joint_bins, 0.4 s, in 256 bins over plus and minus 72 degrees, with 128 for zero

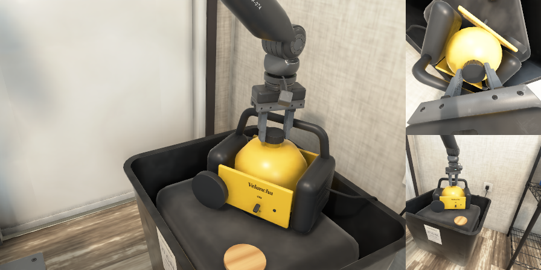R joints -7 84 -1 47 0 49 -68, 796 87 329, 0 -1 -100, -96 27 -1, 49. Camera 285 -517 758, 41 77 -49, 88 -47 1

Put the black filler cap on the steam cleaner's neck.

128 130 127 126 130 127 136 101
